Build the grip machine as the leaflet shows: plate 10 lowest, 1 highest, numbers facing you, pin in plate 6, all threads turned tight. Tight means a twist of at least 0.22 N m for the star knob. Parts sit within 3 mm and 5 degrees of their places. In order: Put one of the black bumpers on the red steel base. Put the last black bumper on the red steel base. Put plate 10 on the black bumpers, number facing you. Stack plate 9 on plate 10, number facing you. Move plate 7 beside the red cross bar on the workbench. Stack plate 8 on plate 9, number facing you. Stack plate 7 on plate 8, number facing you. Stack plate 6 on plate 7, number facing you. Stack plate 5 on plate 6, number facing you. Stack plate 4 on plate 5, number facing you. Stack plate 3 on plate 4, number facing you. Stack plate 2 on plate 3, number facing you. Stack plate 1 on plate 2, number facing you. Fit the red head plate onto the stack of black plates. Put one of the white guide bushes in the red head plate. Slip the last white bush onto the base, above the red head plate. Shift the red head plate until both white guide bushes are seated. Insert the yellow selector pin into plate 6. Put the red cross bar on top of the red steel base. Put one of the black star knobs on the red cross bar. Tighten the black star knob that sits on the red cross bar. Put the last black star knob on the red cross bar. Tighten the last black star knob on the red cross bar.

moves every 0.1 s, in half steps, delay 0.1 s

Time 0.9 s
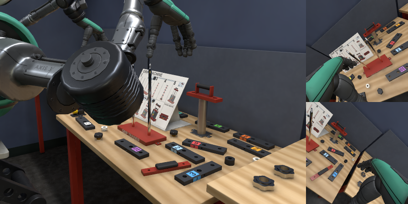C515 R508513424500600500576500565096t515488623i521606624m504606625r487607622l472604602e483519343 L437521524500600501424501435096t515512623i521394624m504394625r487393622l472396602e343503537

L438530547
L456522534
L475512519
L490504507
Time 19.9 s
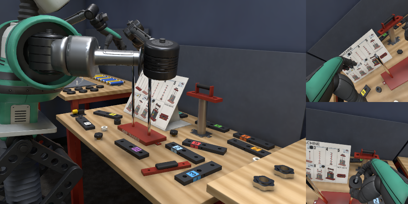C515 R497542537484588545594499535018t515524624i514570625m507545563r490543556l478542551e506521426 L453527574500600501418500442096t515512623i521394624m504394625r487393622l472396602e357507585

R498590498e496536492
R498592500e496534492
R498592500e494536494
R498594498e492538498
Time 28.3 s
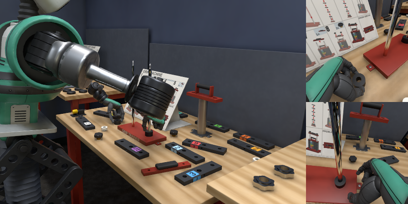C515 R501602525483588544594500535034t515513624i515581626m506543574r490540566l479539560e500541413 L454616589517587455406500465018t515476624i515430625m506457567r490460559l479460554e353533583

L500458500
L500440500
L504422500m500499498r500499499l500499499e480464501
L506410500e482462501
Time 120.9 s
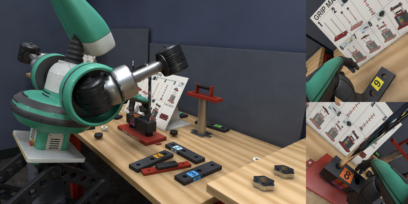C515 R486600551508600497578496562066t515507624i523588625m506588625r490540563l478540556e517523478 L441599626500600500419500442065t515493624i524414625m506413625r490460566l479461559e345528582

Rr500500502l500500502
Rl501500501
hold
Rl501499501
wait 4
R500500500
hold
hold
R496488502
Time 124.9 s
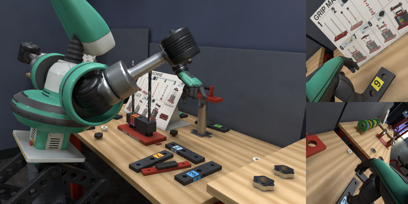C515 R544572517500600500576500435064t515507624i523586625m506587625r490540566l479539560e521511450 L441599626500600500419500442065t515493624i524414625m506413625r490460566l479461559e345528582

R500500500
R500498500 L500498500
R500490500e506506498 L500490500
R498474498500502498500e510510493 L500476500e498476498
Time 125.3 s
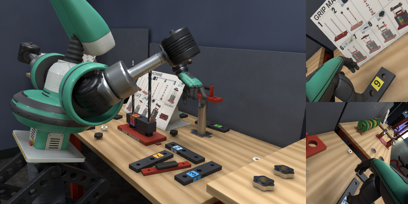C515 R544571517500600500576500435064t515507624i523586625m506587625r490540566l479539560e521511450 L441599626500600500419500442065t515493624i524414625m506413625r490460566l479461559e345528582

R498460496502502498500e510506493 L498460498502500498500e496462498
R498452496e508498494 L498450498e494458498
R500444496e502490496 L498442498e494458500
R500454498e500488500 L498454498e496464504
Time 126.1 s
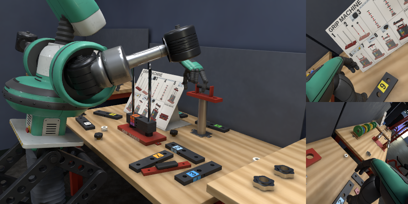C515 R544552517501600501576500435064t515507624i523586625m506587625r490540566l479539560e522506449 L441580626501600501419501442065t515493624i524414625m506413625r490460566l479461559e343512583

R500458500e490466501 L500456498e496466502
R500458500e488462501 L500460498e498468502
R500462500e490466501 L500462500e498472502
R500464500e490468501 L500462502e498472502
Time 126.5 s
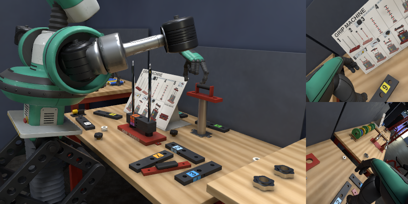C515 R544543517501600501576500435064t515507624i523586625m506587625r490540566l479539560e519499449 L441571626501600501419501442065t515493624i524414625m506413625r490460566l479461559e342506583

R500462500e490464503 L500460500e498470502
R500462500498500502500e490464503 L500462500e500468502
R500468500e492470502 L500468500e502472504
R502482500e494478502 L500482500498500502500e502478504
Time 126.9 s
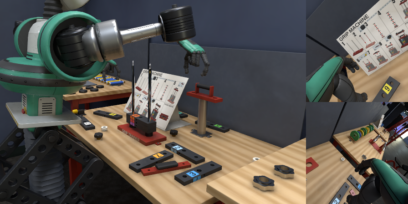C515 R544536517500600500576500435064t515507624i523586625m506587625r490540566l479539560e517492449 L441563626501600501419501442065t515493624i524414625m506413625r490460566l479461559e342500584

R502494500
hold
L502500500
hold
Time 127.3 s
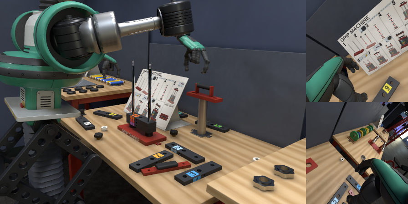C515 R544535517500600500576500435064t515507624i523586625m506587625r490540566l479539560e517491449 L441562626500600500419500442065t515493624i524414625m506413625r490460566l479461559e342498584

hold
B500501499
B500509500
B500522500
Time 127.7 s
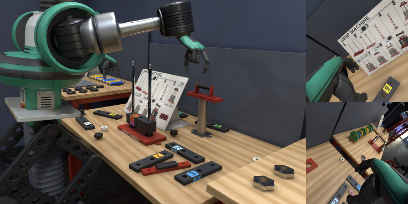C515 R544535517500600500576500435064t515507624i523586625m506587625r490540566l479539560e516491450 L441562626500600500419500442065t515493624i524414625m506413625r490460566l479461559e342498585

B499533500
B499537501
B499534501
B500524500
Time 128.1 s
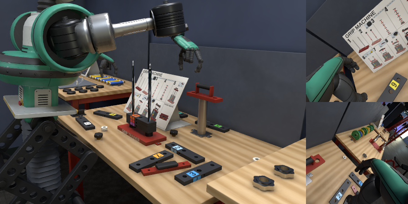C515 R535534529500600500576500435064t515507624i523586625m506587625r490540566l479539560e508491462 L432562638500600500419500442065t515493624i524414625m506413625r490460566l479461559e333498596

B500511500
hold
hold
hold
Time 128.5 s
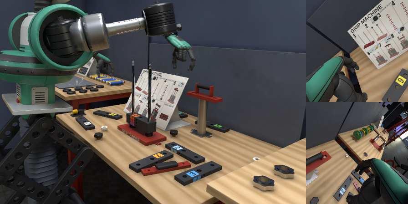C515 R534535532500600500576500435064t515507624i523586625m506587625r490540566l479539560e506491464 L430562640500600500419500442065t515493624i524414625m506413625r490460566l479461559e331498599

R494496506
hold
hold
hold
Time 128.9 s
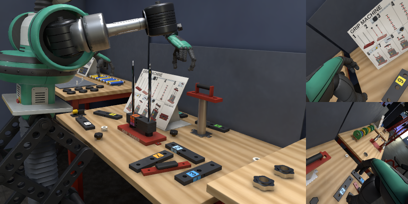C515 R533534533500600500576500435064t515507624i523586625m506587625r490540566l479539560e506491464 L430562641500600500419500442065t515493624i524414625m506413625r490460566l479461559e331498599

hold
hold
L498502500500502500500
L501508490500510500500t500501500i500499500m500499500
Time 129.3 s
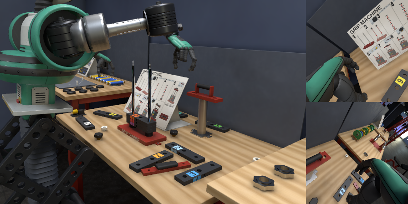C515 R534534532500600500576500435064t515507624i523586625m506587625r490540566l479539560e506491464 L430562641500600500419500442065t515493624i524414625m506413625r490460566l479461559e331498599

L507516474500522500500
L511530443500540500500
L513540417500556500500
L516542395500560500500
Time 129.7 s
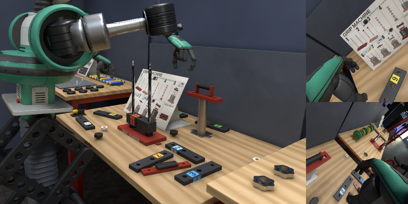C515 R534534532500600500576500435064t515507624i523586625m506587625r490540566l479539560e506491464 L432567632500600500408500460066t515493624i524413625m506413625r490460566l479461559e331498598

L520540385498560500500
L521538377498556500500
L523536375498552498500
L527532372498550498500
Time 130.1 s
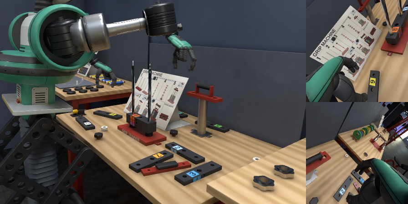C515 R533534532500600500576500435064t515507624i523586625m506587625r490540566l479539560e506491464 L435575608500600501400500502066t515493624i524413625m506413625r490460566l479461559e332502600

L529530374498548500500
L533530376498546500500
L537530376498546500500
L541528378500544500500
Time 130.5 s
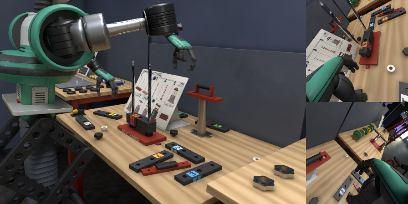C515 R533534532500600500576500435064t515507624i523586625m506587625r490540566l479539560e506491464 L441582582500600500407500536066t515493624i524413625m506413625r490460566l479461559e340518603

L545526379500544500500
L549526379498544500500e590602495
L554526381498544500500
L558526385500542498500
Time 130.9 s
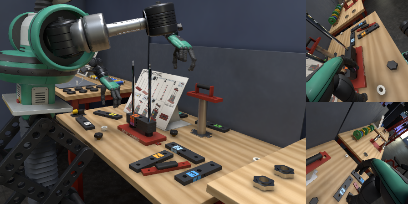C515 R533534532500600500576500435064t515507624i523586625m506587625r490540566l479539560e506491464 L451588557499600500423500564066t515493624i524413625m506413625r490460566l479461559e358540602

L562526386500536498500
L566526388500526500500
L570526392500516500500
L574526394500508498500
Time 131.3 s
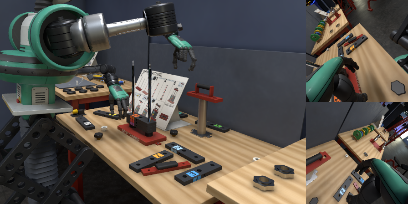C515 R533534532500600500576500435064t515507624i523586625m506587625r490540566l479539560e506491464 L464593533499600500440499580066t515493624i524413625m506413625r490460566l479461559e382554593

L577526398
L581526401
L583526405
L583526411
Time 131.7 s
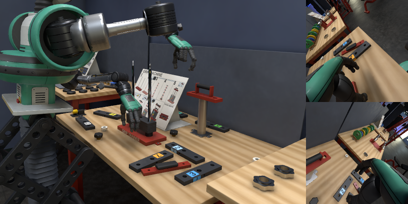C515 R533534532500600500576500435064t515507624i523586625m506587625r490540566l479539560e506491464 L480599512499600500442499581066t515493624i524413625m506413625r490460566l479461559e402560578

L578524420
L561516439
L542510460
L521506481
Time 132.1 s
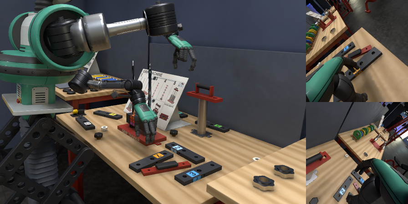C515 R534534532500600500576500435064t515507624i523586625m506587625r490540566l479539560e506491464 L495603496499600500442499581066t515493624i524413625m506413625r490460566l479461559e415560564

hold
hold
hold
R491508488t500503500i500497500m500497500e501494490 L491490515e498502500
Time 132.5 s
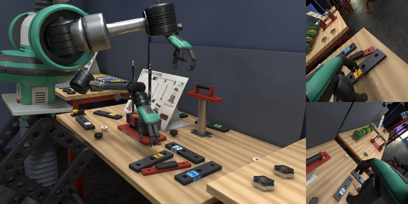C515 R533534532500600500576500435064t515507624i523586625m506587625r490540566l479539560e506491464 L496604495500600500442500581066t515493624i524413625m506413625r490460566l479461559e415560563

R482520473498502502500t500506500i500498500m500498500e501486478 L478482529e482498535
R470536456496504502500t500502500e500476462 L455472551
R459552440494504504500i500499500m500499500e500472456 L436464570
R452564433494504504500e497470454 L422460580
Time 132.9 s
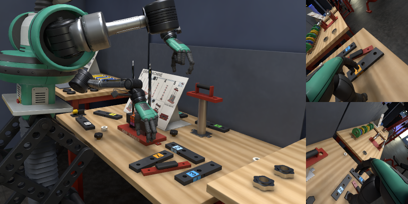C515 R529541525499600499575500434059t515511624i523584625m506585625r490540566l479539560e507487457 L490600502501600500441500581066t515493624i524413625m506413625r490460566l479461559e408560574

R450572429494506504500e496472460 L415464585
R452578429494506506500e502498464 L411470587500498502500
R454580430494506506500e508520462 L413472591500492502500
R456586434494506506500e510532467 L417474595500484504500
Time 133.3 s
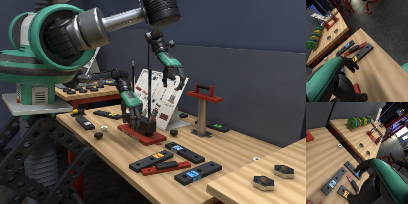C515 R519556510495600495572500431059t515510624i523584625m506584625r490540566l479539560e507486449 L472592520501600500440501580066t515493624i524413625m506413625r490460566l479461559e388556590

R459588438494506504500e509532475 L419476597500476504500
R461590440494504504500e511538479 L425476602500470502500
R459594440494504504500e511552475 L432480608500466502500
R461592442496504504500e507554482 L446480615500464502500
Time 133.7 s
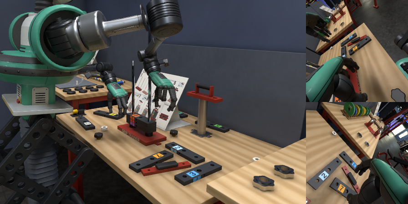C515 R510575497492599492570500428059t515510624i523584625m506584625r490540566l479539560e509494444 L456587541501600500427501568066t515493624i524413625m506413625r490460566l479461559e363545600

R463596444496504504500e505550488 L456486619500462502500
R467592448496504504500e504542494 L473488624500462500500
R469588454496504504500e503550490 L489492627500464500500
R476566465e499552488 L509496628500466502500
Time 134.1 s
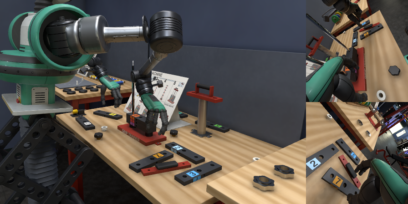C515 R502595486488599489568500426059t515510624i523584625m506584625r490540566l479539560e510505442 L449584566501600500411501546066t515493624i524413625m506413625r490460566l479461559e347529603

R485544477498502502500 L523504623500468502500
R493520488 L534508616502470500500
L540510604502472500500
L534510578502480500500
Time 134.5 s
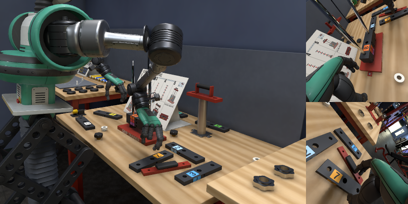C515 R499603482487598488567500425059t515510624i523584625m506584625r490540566l479539560e509509441 L454585591500600499403500525066t515493624i524413625m506413625r490460566l479461559e349530604

L525508551502488500500
L515504523502494500500
L506500506
hold
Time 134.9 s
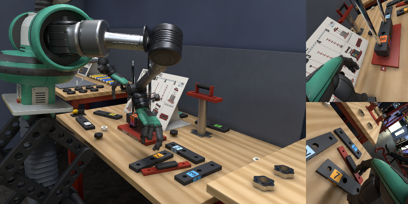C515 R499603482487598488567500425059t515510624i523584625m506584625r490540566l479539560e509509441 L459587600500600500401500517066t515493624i524413625m506413625r490460566l479461559e352532604

hold
R504510498
R508524498e498522496
R510540497e498536492
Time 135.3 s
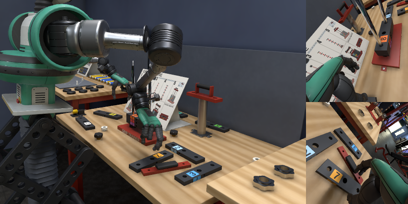C515 R500604481487598488567500425059t515510624i523584625m506584625r490540566l479539560e509511441 L459587600500600500401500517066t515493624i524413625m506413625r490460566l479461559e352532604

R512550495e496544492
R508550498e494544494
R502540498t500503500i500497500m500497500
R500528498502500498500t500505500i500495500m500495500
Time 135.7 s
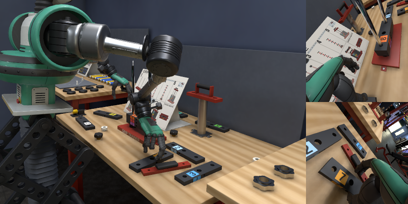C515 R502614481487598488567500425059t515510624i523584625m506584625r490540566l479539560e508520440 L459587600500600500401500517066t515493624i524413625m506413625r490460566l479461559e352532604

R500520498t500505500i500495500
Rt500505500i500495500m500495500
Rt500504500i501500500m501500500
R498500502t500504500i500501500m500501500
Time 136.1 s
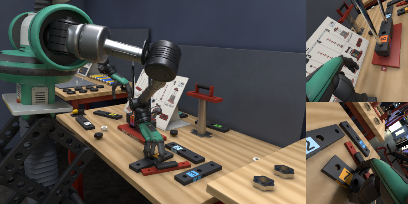C515 R502618481488599489567500425048t516516624i524579626m506579625r490540566l479539560e508521440 L459587600500600500401500517066t515493624i524413625m506413625r490460566l479461559e352532604

R498500502t500499500i500499500m500499500
Rt500512498i499492499m500492498r500500499l500500499
Rt501525495i499485498m500485497r500500497l500500497
Rt503534490i498481496m499482495
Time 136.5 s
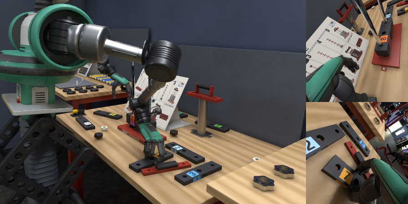C515 R502618481488599489567500425045t515519624i524579625m506579625r490540565l479539559e508521441 L459587600500600500401500517066t515493624i524413625m506413625r490460566l479461559e352532604

Rr500500497l501501497
Rt503534489i498480496m499481495r500500497
Rr500500497l501501498
Rr500500497l500500498
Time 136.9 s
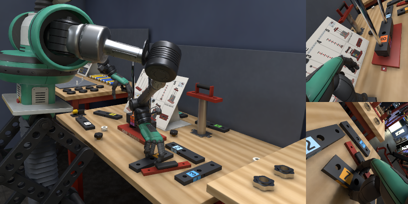C515 R502618481488599488567499425043t516520624i523578625m506578625r490540561l479540555e508521441 L459587600500600500401500517066t515493624i524413625m506413625r490460566l479461559e352532604

hold
R500496500m500482495r500501497l500500498
R500490500
R500480500
R500464500t502534489r499501499l500501499
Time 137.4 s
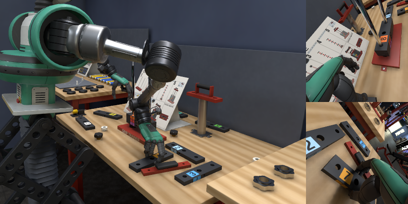C515 R501617481488599488567500426043t516520624i523578625m506578625r490541557l479540552e508521440 L459587600500600500401500517066t515493624i524413625m506413625r490460566l479461559e352532604

R502448502
R502422506
R504406508i499481496r500501499l500501499e503456478
R505394510e501454478
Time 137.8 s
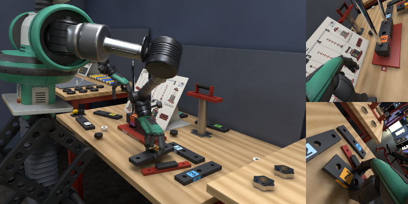C515 R502606481488599489567500425043t516520624i523578625m506578625r490542557l478541552e508514436 L459587600500600500401500517066t515493624i524413625m506413625r490460566l479461559e352532604

R505388512e499454480
R503378518e499450482
R501374522500498500500e498448494
R497372526500492502500e496422504
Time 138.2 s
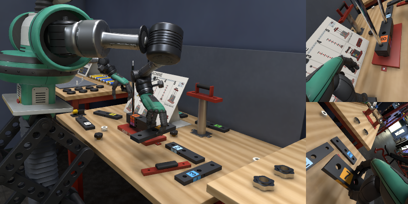C515 R503583484488599489567500426043t516520624i524577625m506578625r490542556l478542551e508504432 L459587600500600500401500517066t515493624i524413625m506413625r490460566l479461559e352532604

R494372530498488502500e493400518 Le500500500
R488374535498482500500e483390527
R486374537500478500500e471386526
R480380541500472500500e465392522
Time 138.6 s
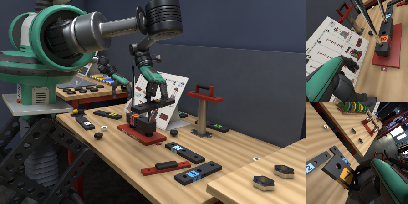C515 R501558490489599488574500433043t516520624i524577625m506578625r490542556l478542551e505483436 L459587600500600500401500517066t515493624i524413625m506413625r490460566l479461559e352532604

R476380545500468500500e459402520
R473384550500462502500e451408521
R471386554500458502500e451420515
R469392560500454500500e451430517
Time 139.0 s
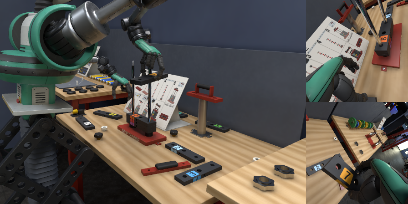C515 R496535500491599485588501453043t516520624i524577625m506578625r490542556l478542551e496464440 L459587600500600500401500517066t515493624i524413625m506413625r490460566l479461559e352532604

R468402566500450500500e457444522
R470418574500446500500e471464526
R474436578500442502500e483482527
R482462581500440502500e496494528
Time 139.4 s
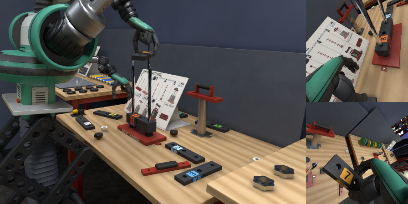C515 R490517514498598482599500489043t516520624i524577625m506578625r490542556l478542551e489455445 L459587600500600500401500517066t515493624i524413625m506413625r490460566l479461559e352532604

R490484583502438500500e504504528
R498508582502438500500
R504524580502442500500
R510532570502450500500
